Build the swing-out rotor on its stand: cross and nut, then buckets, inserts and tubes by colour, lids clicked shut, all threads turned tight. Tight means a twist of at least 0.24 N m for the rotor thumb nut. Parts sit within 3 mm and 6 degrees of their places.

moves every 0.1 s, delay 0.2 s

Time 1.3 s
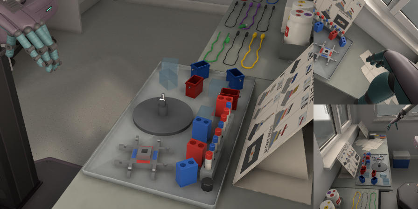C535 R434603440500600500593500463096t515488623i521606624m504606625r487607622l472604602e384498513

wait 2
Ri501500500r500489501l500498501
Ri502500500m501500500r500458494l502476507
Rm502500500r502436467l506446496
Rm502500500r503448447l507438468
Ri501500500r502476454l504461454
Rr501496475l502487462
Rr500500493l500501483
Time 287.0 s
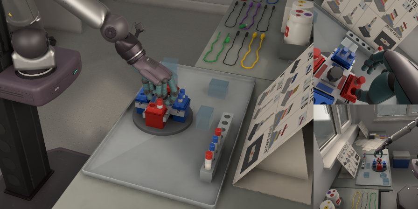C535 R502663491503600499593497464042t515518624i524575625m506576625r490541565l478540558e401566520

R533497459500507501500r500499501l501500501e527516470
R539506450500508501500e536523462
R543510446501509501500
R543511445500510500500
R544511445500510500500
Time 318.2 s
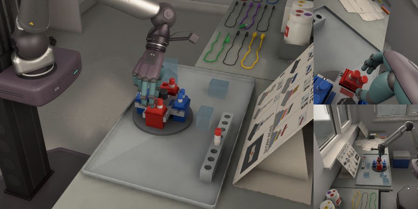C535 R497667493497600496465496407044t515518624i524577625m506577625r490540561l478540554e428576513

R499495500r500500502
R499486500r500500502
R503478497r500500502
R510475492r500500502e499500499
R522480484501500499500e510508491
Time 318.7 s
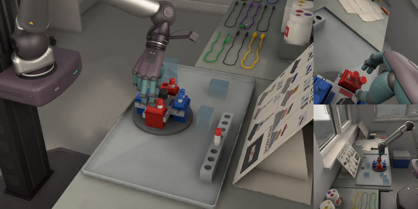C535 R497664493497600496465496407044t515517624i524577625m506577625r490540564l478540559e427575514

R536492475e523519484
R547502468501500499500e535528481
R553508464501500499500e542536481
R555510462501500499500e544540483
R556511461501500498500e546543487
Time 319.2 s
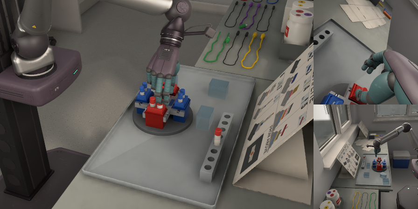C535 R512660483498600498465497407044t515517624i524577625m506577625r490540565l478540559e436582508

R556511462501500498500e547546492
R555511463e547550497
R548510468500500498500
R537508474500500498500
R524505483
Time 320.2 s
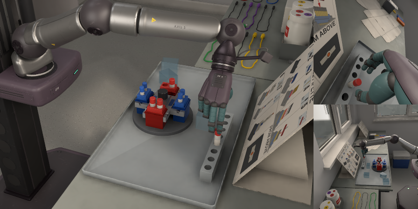C535 R541666463500600500464500407044t515517624i524577625m506577625r490540565l478540559e461608506

R499505500t500506500i500494500m500494500
R499511500t500512500i500488500m500488500
R499517500i500488500m500488500
R499519500t500510500i500488500m500488500
Rt500509500i500495500m500495500
Rt500505500i500495500m500495500
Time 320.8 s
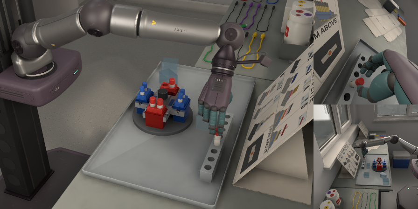C535 R541671463500600500464500407020t515529624i524564625m506564625r490540566l478540559e461609505

Ri500496500m500496500
Ri500499500m500499500
Rt501505498i499498499m500498498r500500499l501500499
Rt501510497i499497499m500497498r500500497l501500497
Rt501510497i499496499m500495498
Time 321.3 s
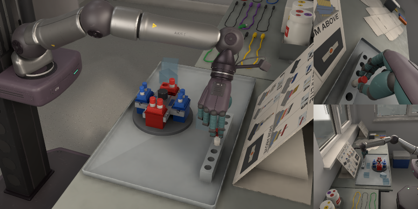C535 R541672463500600500464500407012t515533624i524560625m506560625r490540565l478540559e461610505

Rt501510497i499495498r500500497
Rm500494498r500500497l501500498
R499498500i499495498l501501498
R499490501r500500497l500500498
R499479501t500510497r500501497l500500498
R498462501
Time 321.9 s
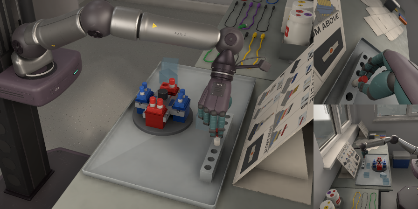C535 R541672463500600500464500407010t515534624i524559625m507560625r490540561l479540555e461610505

R497448503r500501498l500501498
R492439512e493479510
R485440524e486471510
R476450538499499501500r499501499l500501499e476462509
R469462549e469458510
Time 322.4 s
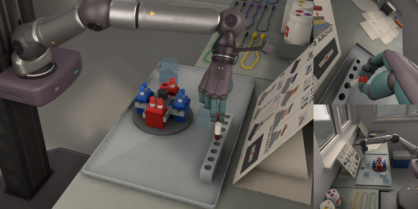C535 R540655465500600500464500407010t515534624i524559625m507560625r490541557l478541552e459602509

R464473556499500501500e466458511
R462479559499500501500t501510497r500502499l500500499e466460513
R461483560e468464515
R461484561499500501500e469468518
R461485561e471471520
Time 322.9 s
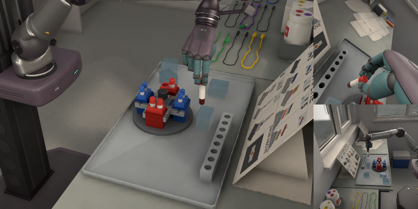C535 R528641486500600498465498406010t515534624i524559625m507560625r490542556l478542551e445585514

R462486561e473474521
R463492559499500501500e476478520
R466502554e481483517
R472519543e490491511
R480534530e498497504
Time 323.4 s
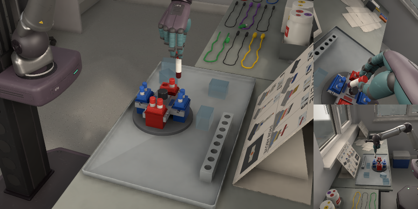C535 R513636511499600496465496406010t515534624i524559625m507560625r490543556l478542551e434574522

R488539517e505503499
R494534508
R497522502
hold
hold
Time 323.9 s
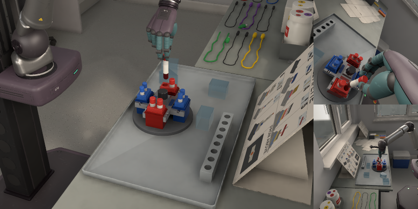C535 R507648521498600496465495406010t515534624i524559625m507560625r490543556l478542551e434574523

R499500500
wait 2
R500500500
R500501500500501501500
R500503500501501502500
R500504501
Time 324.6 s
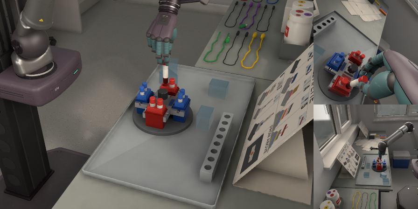C535 R507650521498600496465496406010t515534624i524559625m507560625r490543556l478542551e435575523

R499508501
R499513500500500501500
R499521500
R499527500i500496499
R499529500e511509493
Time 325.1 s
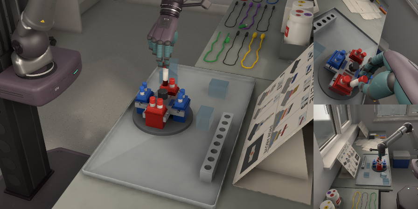C535 R507655522496600497464495407010t515534624i524559625m507560625r490543556l478542551e438576522

R499528500e511510493
R499523500e509508494
R499517500e507506496
R499510500
hold
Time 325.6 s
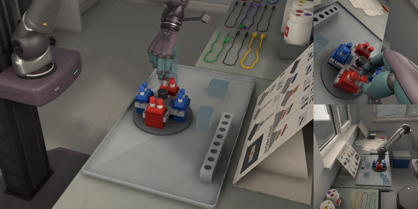C535 R507665522496600497464495407010t515534624i524559625m507560625r490543556l478542551e442580520

hold
hold
Rt501507498i499498499m499495498
Rt500502500i500499500m500498500
Rt500499500i500501500m500501500
Rt500497500i500503500m501503500
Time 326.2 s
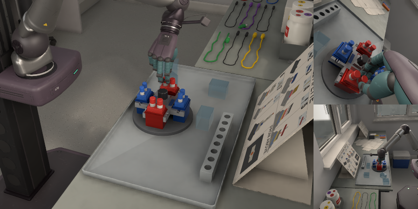C535 R507667522496600497464495407010t515534624i524559625m506560625r490543556l478542551e442580520

Rt500495500i500505500m500505500
Rt500482500i501519500m500518500r500498504l501499504
Rt500473500i500527500m500527499r500499503l500499503
Rt500478500m500522500r500498507l501498506
Ri499512500r500500504l500499503
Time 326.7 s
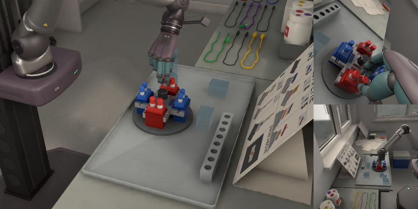C535 R507667522496600497464495407033t515523624i525571625m507571626r490542558l478541553e442580520

Rr500500504l500500503
Rr500500502l500500502
Rr500500502
R499498499
R499492500r500500502l501500501
